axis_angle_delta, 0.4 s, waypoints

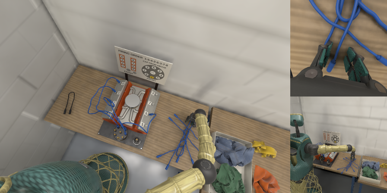R 866 -515 18, 0 0 -100, 3 100 0, 46. Base. Camera 349 -223 1303, 38 14 -91, 46 -88 6

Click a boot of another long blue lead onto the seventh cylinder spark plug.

position: 0.3 -0.1 0.0; rotation: -0.39 0.10 -0.92 1.1
base: 0.0 0.0 0.0
